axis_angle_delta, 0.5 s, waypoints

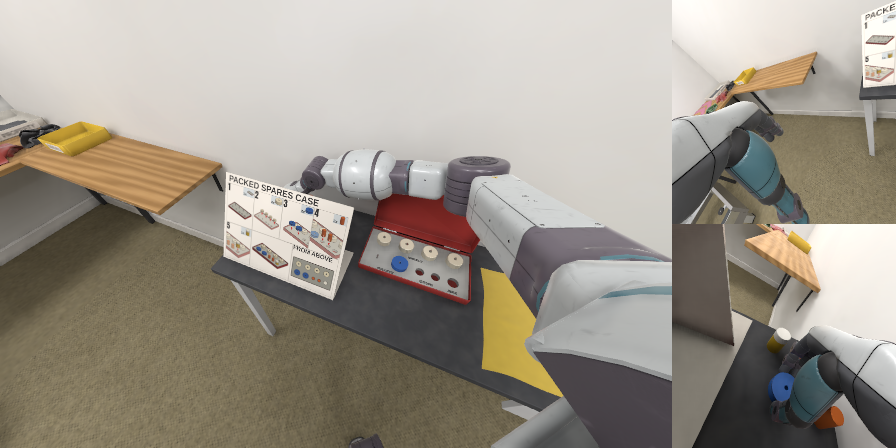R 846 -128 820, 0 0 -100, 83 56 0, 46, tips 22 26 153, 30 92 154, 5 92 154. L 421 550 1114, 0 0 -100, -100 0 0, 119, tips 21 13 152, 30 -130 154, 6 -130 154. Base. Head -22 48. Camera 162 -30 1487, 62 -25 -74, -38 -93 0

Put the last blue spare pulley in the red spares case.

right position: -0.1 -0.3 1.0; rotation: -0.09 0.04 1.00 0.5; gripper: 3.1; thumb: 0.1 1.8 -0.4; index: 0.0 -1.3 -0.2; middle: 0.0 -0.8 -0.1
left position: 0.0 0.0 0.0; rotation: 0.69 0.72 0.08 0.2
base: 0.0 0.0 0.0
head: 0.1 0.0
